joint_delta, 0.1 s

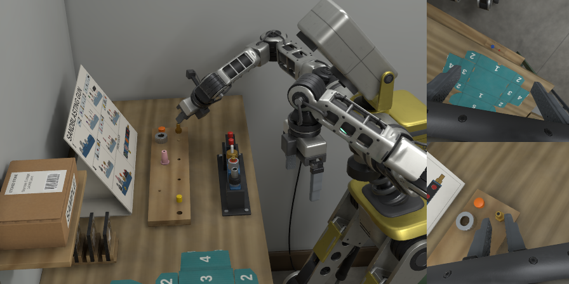R joints 100 87 -105 120 -132 89 97, 399 -496 86, 31 -56 -77, -89 -46 -2, 21. L joints 147 52 -107 95 128 -115 47, 350 270 355, 0 0 -100, 0 100 0, 110. Torso joints 375. Camera 891 1368 1244, -25 -80 -55, -95 32 -3

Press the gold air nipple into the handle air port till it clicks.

R477497487480436469497500 L500500500501500500500500
